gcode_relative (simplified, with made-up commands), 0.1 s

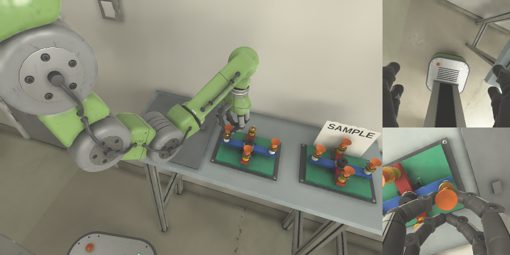R 430 -483 99, 0 0 -100, 51 86 0, 13, tips 18 -14 147, 18 14 147, -18 5 146, -18 -7 146. L 416 94 168, 0 0 -100, 17 -98 0, 126, tips 18 74 147, 18 -74 147, -18 -74 147, -18 74 147. Base. Camera -157 -431 721, 67 10 -74, 15 -99 0

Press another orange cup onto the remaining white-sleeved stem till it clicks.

T1 G91 G1 X0.3 Y-0.3 Z-1.6 A0.0 B0.0 C0.0 S0.0
